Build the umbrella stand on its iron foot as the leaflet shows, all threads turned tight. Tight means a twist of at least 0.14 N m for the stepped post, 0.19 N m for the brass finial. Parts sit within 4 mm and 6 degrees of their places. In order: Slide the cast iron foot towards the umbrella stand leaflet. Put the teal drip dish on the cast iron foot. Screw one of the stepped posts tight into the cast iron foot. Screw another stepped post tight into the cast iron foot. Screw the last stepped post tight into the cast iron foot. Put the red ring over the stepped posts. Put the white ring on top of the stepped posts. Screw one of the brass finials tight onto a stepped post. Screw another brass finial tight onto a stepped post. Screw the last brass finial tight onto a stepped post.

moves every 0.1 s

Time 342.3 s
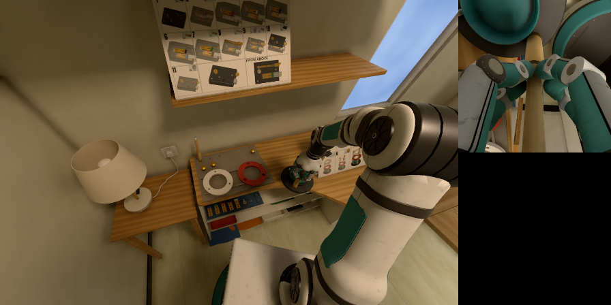C549 R588667364500600500447500415015t500485647i514496647m510513647r491513647l485495647e564538291

Rt500505500i494502500m497496500r504495500l506502500
Rt500500499i499500499m497496499r504495499l501500499
R500500499m496495500r501499499
R500500499500510500500t500513493i483505489m491488491r510487490l517505490
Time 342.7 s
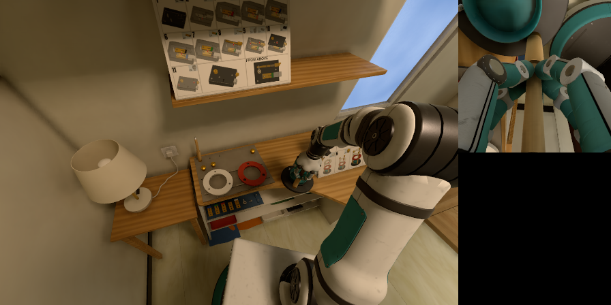C549 R588667364500600500447500415011t500485647i513496647m507510648r492510647l486495647e564538291

R500499499500531500500t500524486i468510477m483477479r518475478l531510478
R501499499500547500500t500532477i459514462m477468463r524467463l540513463
R500499499500552500500
R500498499500553500500m477468463r523466463
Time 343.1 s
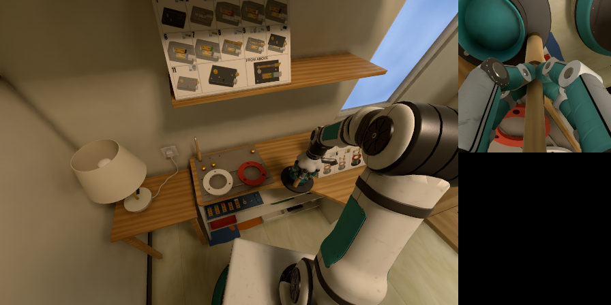C549 R588668364500600500406500467007t500489646i511497647m507509647r494510647l489497646e564538291

R500498499500553500500i460512463r522466463
R500498499500553500500
R500498499500552500500
R500498499501552500500
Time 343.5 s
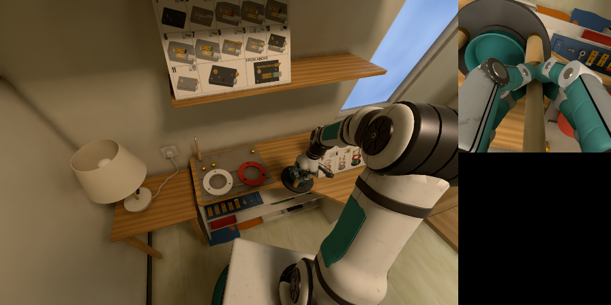C549 R588668364500600500410500544007t500489646i511497647m507509647r494510647l489497646e564538291

R500498499501553500500
R500498499500553501500
R500498499500553501500
R500498499500553500500
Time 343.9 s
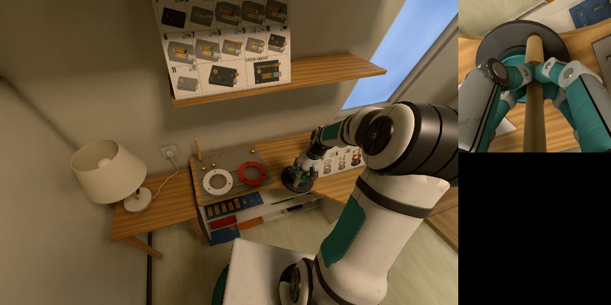C549 R588668364500600500469500595007t500489646i511497647m507509647r494510647l489497646e564538291

R500498499500552500500
R501498499500552500500
R501498499500553500500
R500498499501553500500
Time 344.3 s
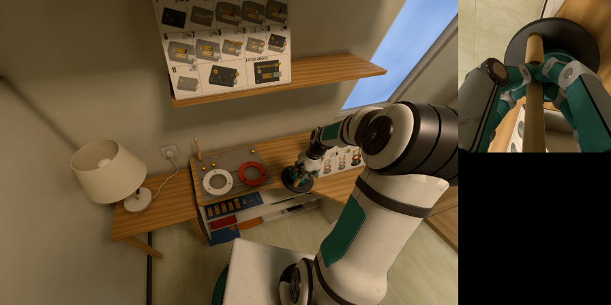C549 R588668364500600500546500589007t500489646i511497647m507509647r494510647l489497646e564538291

R500498499501553500500
R500498499500553500500m477468462r522465463l539511464
R501498499500553500500
R501498499501552500500
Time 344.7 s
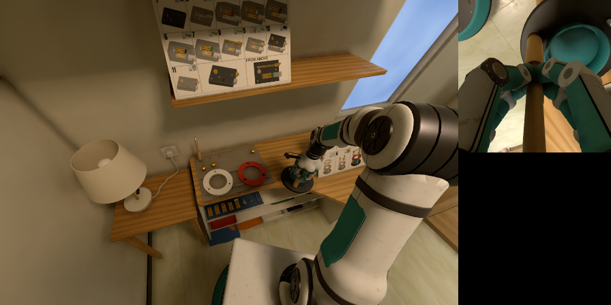C549 R588668364500600500596500529007t500489646i511497647m507509646r494510647l489496646e564538291

R500498498501552500500
R500498498500553500500
R500498499500553500500
R500498499500553500500
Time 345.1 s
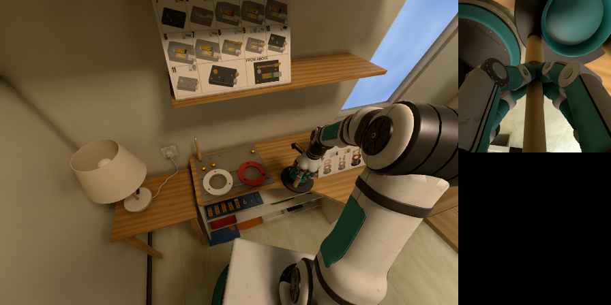C549 R588668364500600500588500452007t500489646i511497647m507509646r494510647l489496646e564538291

R500498498501553500500
R500498498501553500500
R500498499500552500500
R500497499500552501500
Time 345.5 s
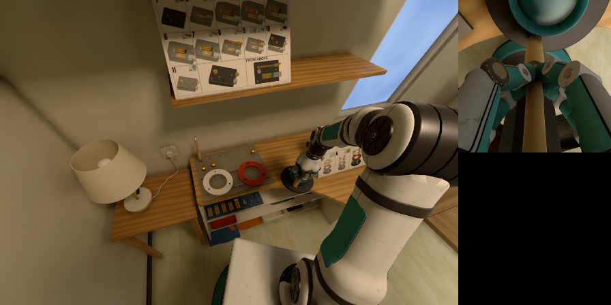C549 R588668364500600500527500404007t500489646i511497647m507509646r494510647l489496646e564538291

R500498499500549500500t500523484i468509474m482473473r517472474l531510475
R500498499500531500500t500508495i488503493m493490492r506489493l512504493
R500498499500507500500t500499500i500501500m500501500r500500501l500499500
R500499499500479500500i500500499r499500500
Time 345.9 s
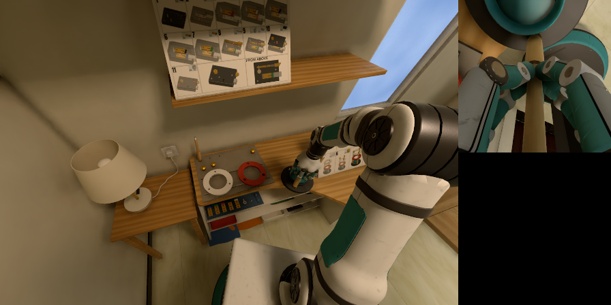C549 R588668364500600500497500400011t500487647i513497648m508511647r493511648l487496647e564538291

R500499499500458500500i500500499m500500499r500500499l500500499
R500500499500449500500t500500499i500500499m500500499r500500499l500500499
R501500499500447500500t500498499i501499499m502501499r499502499l497500499
R501499499500447500500t500493499i506497499m504504499r497506499l493499499
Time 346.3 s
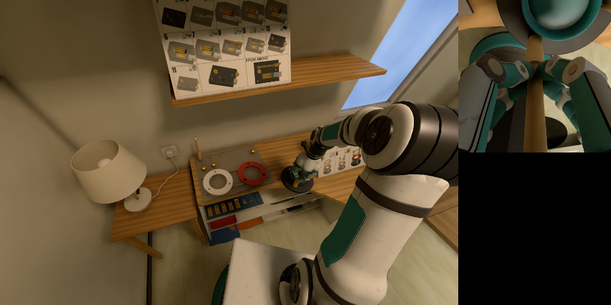C549 R588668364500600500567500425014t500485646i515497647m509513646r491512647l486495646e564538291

R501499499500448500500t500490500i510495499m507508499r494509499l490498500
R500499499500448500500t500493500i507497500m505506500r495506500l493498500
R500499498500447500500l496498501
R500499498500447500500m500501501
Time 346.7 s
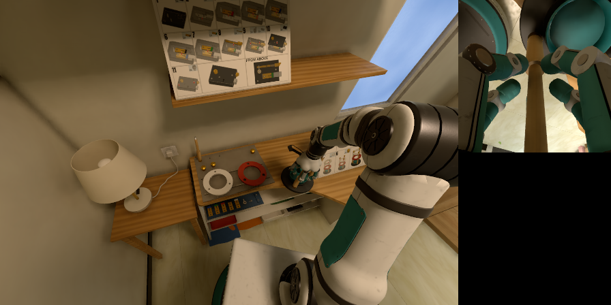C549 R588668364500600500600500495031t500477646i522493646m514519646r486519646l478493646e564538291

R501499499500448500500
R501500499500448500500
R501500499500448500500
R500499499500447500500
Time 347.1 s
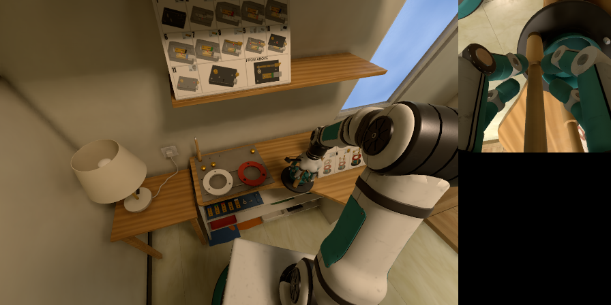C549 R588668364500600500574500567031t500477646i522493646m513519647r486519646l478493647e564538291

R500499499500447500500
R500499499500448500500
R501499499500448500500
R501499499500447500500
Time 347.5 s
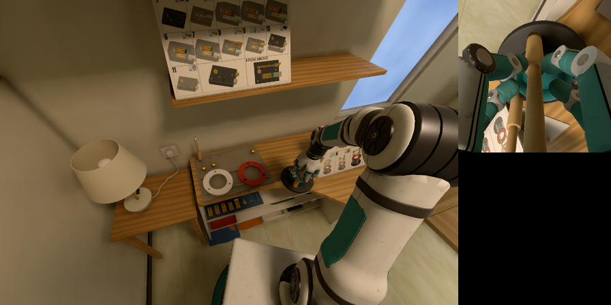C549 R588668364500600500504500600031t500477646i522493646m513519647r486519646l478493647e564538291

R500499499500447500500
R500499499500448500500
R500499499500448500500
R501499499500447499500
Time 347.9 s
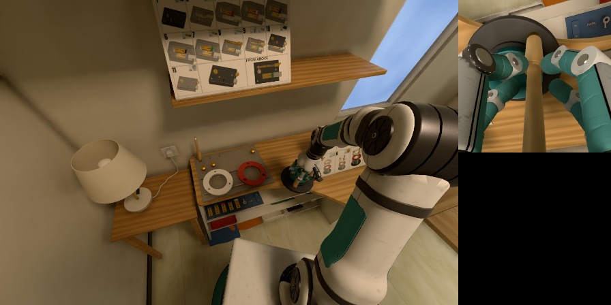C549 R588668364500600500431500573031t500477646i522493646m513519647r486519646l478493647e564538291

R501499499500447499500
R500499499500448500500
R500500499500448500500
R500500499500448500500m500499500l501501500
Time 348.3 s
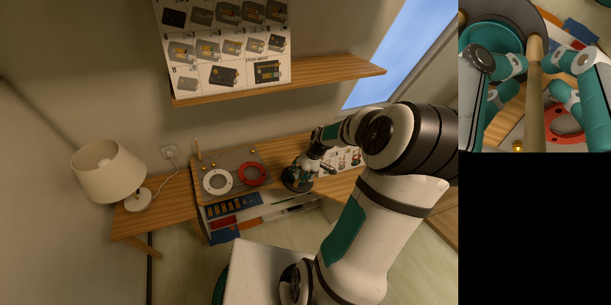C549 R588668364500600500400500502031t500477646i522493646m513519647r486519646l478493647e564538291

R500499499500447500500t500503500i497501500m498496500r502497500l504502500
R501499499500447500500t500504500i496501500m497496500r503497500l505502500
R501499499500448500500m497496500r503496500l505501500
R501499498500448500500t500504500i496501500m497496499r503496500l505501499
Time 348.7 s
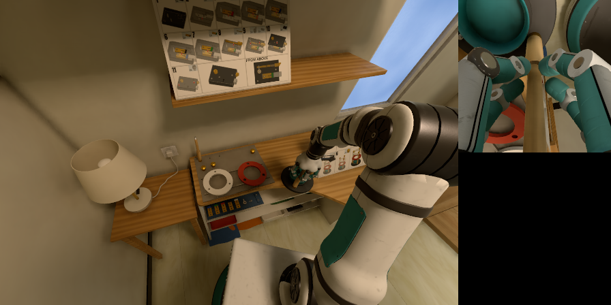C549 R588668364500600500428500430022t500480646i519494646m511515647r489516647l482494647e564538291

R500499499500461500500t500504501i496501501m497496500r503496501l505502500
R500499499501482500500t500504500i496501500m497496500r503496500l505502500
Rt500505500i495502500m497496500r503495500l505502500
Rt500505500i494502500m497495500r504495500l505502500
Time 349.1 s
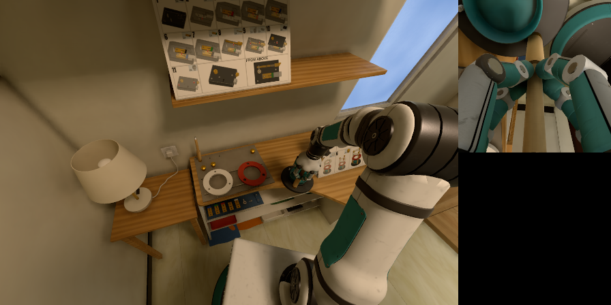C549 R588668364500600500449500414012t500486647i514495647m508511647r492511647l487496647e564538291

R501499499500501500500t500505500m500499499r504495499l501500499
R501500499500514500500t500506496i490503494m494491493r506491493l511503493
R500500499500535500500t500517488i475508481m484478480r516478480l526508480
R500500499500549500500t500526479i464512466m477469467r522468465l537512467
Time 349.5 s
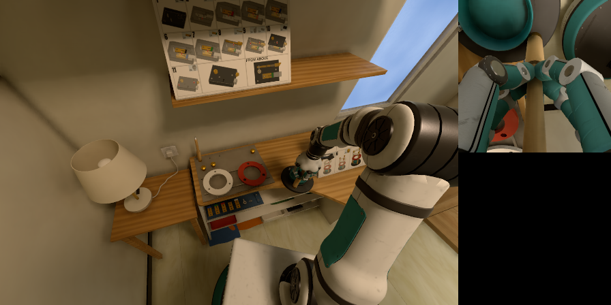C549 R588668364500600500423500437008t500488646i512496646m507509646r494510647l489496646e564538291

R501499499500553501500t500528478i463513464m476468465r523467463l538512464
R501498499500553501500
R500498498500553500500l537512465
R500498498500552500500
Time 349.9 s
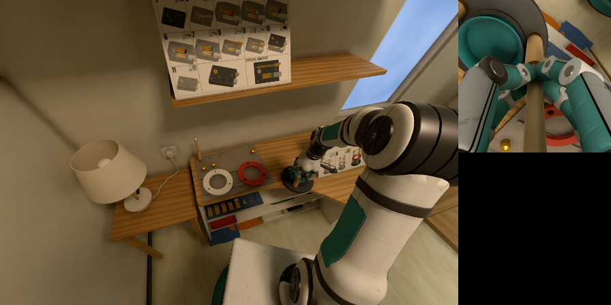C549 R588668364500600500401500511007t500488645i511496646m507509646r494510646l489497646e564538291

R500498499500552500500
R500498499500553500500
R500498498500553500500
R500498498500553500500
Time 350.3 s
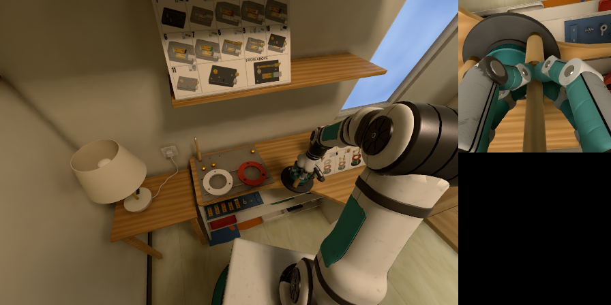C549 R588668364500600500438500579007t500488645i511496646m507509646r494510646l489497646e564538291

R500498499500553500500
R500498499500552500500
R500497499500552501500
R500497499500553501500
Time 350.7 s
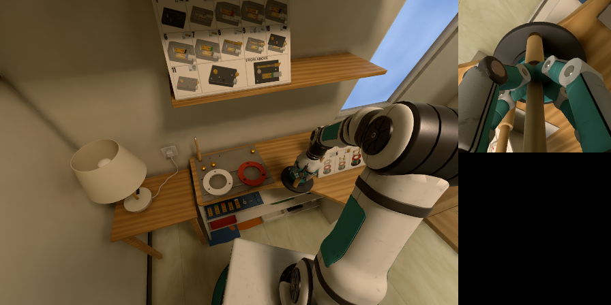C549 R588668364500600500513500599007t500488645i511496646m507509646r494510646l489497646e564538291

R500497499500553500500
R500497499500553500500
R500497499501553500500i464514465m476469466r521467464
R500497499501553500500
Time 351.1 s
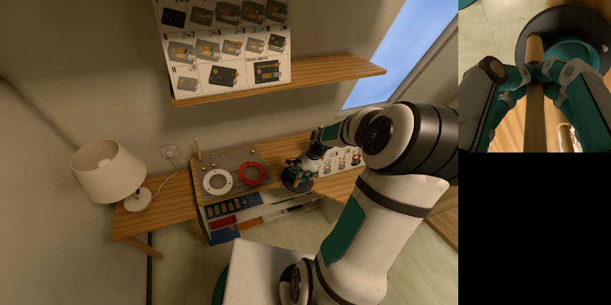C549 R588668364500600500580500560007t500488645i511496646m507509646r494510646l489497646e564538291

R500497499500552500500
R500497499500552500500
R500497499500553500500
R500497499501553501500
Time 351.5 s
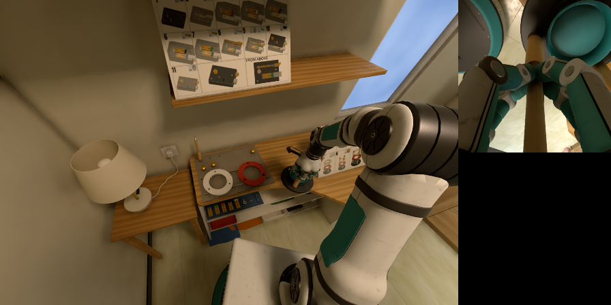C549 R588668364500600500599500485007t500489645i511496646m507509646r494510646l489497646e564538291

R500497499501553501500r521466463l537512466
R500497499500553500500
R500497499500552500500
R500497499500552500500
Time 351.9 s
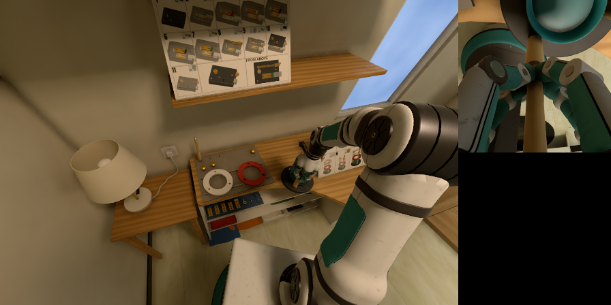C549 R588668364500600500559500419007t500488645i511496646m507509646r494509646l489497646e564538291

R500497499500553500500
R500497499500553500500
R501497499501546500500t500518488i474510479m482478480r515475478l526509480
R501498499501526500500t500505497i493503496m495494496r504493496l507502496
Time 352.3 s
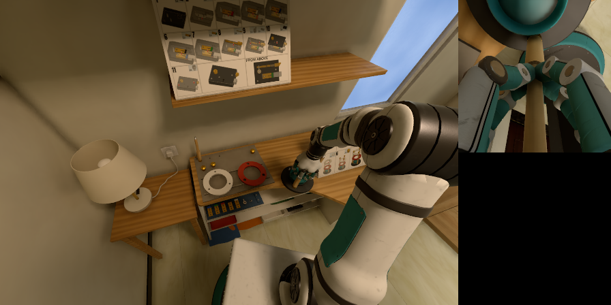C549 R588668364500600500492500400008t500488645i512496646m507510646r493510646l489497646e564538291

R500498499500502500500t500499500i501500500m501500500r500501500l500499500
R500498499500475500500
R500499499500456500500t500500499i500500499m500500499r500500499l500500499
R501499499500449500500t500500499i500500499m500500499r500500499l500501499
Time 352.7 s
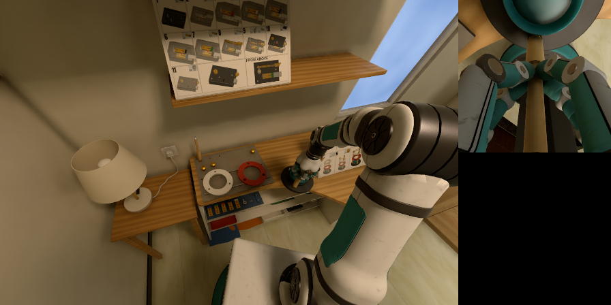C549 R588668364500600500535500406012t500486646i514496647m508512647r492511647l487495646e564538291

R501500499500448500500t500497499i502499499m502502499r498502499l497500499
R501500498500447500500t500491500i507497499m505506499r495507499l491498499
R500499498500447500500t500491501i508497500m506507500r494509499l489497500
R500499499500448500500t500495501i506498501m504505501r496506500l493498501
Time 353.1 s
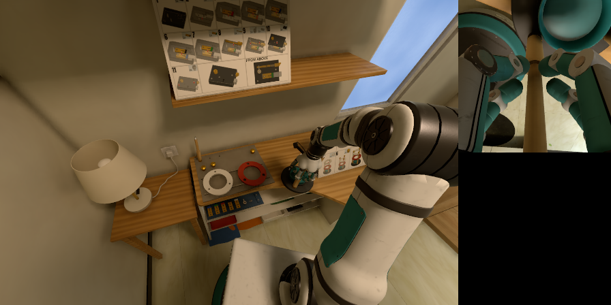C549 R588668364500600500591500459028t500478646i520494646m513517646r487518645l479493646e564538291

R500499499500448500500r498502501
R501499499500448500500l500500501
R501499499500448500500
R500499499500448500500
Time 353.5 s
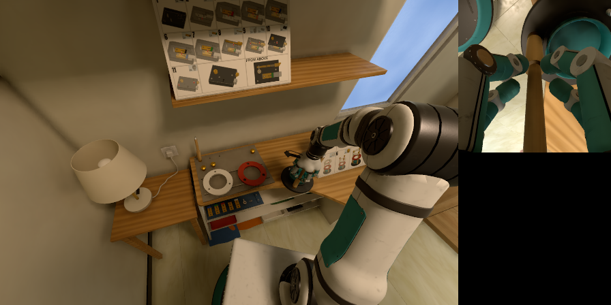C549 R588668364500600500594500535030t500477646i522493646m514519647r486519647l478493647e564538291

R500500499500448500500t500499500
R500500499500448500500t500503500i497501500m497497500r502497500l504501500
R501499499500448500500t500504500i496501500m497496500r503496500l505502500
R501499499500448500500i495501500m497496500r503496500l505502500
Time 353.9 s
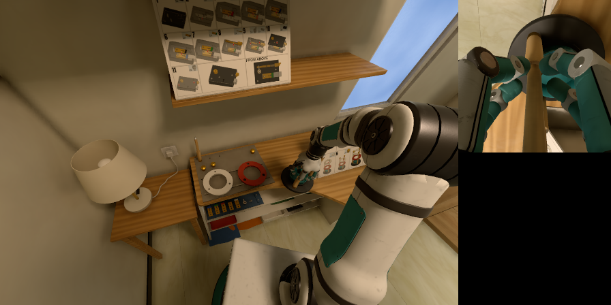C549 R588668364500600500541500591024t500480646i519494647m512516647r488516647l481494647e564538291

R501499499500449500500t500504501i495501500m497496500r503496500l506502500
R500499499500458500500t500504501i495502500m497496500r503496500l506502500
R500499499500478500500t500505500i495502500m497496500r503496500l506502500
Rt500506500i495502500m496495500r503495500l506502500
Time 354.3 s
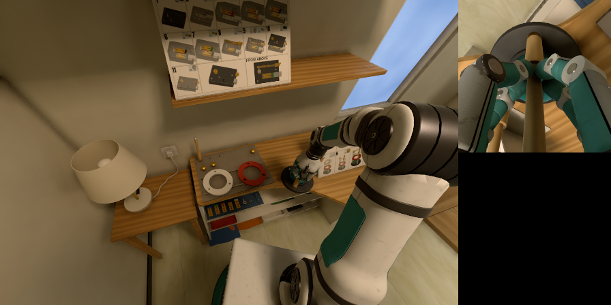C549 R588668364500600500494500600013t500485647i514496647m509512647r491512647l486496648e564538291

Rt500506500i495502500m496495500r504495500l502500499
Rt500501499i498501499m499498499r501498499l504501498
R500500499500510500500t500512492i483506488m489485488r511486488l520506487
R500500499500529500500t500522483i470510475m481474474r519475475l533510474
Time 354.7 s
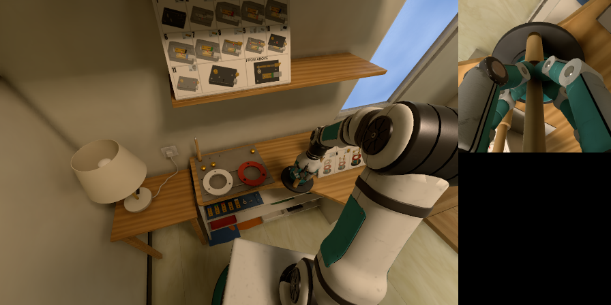C549 R588668364500600500505500600009t500488646i512496647m507510647r493510647l488497647e564538291

R500499498500544500500t500522485r518475476
R500498498500550500500t500522484i470510475m481474474r518474475l533510473
R500498499500550500500t500524482i467511471m479472470r520472471l536510469
R500498499500550500500t500527480i464512467m477469466r522469467l539511465
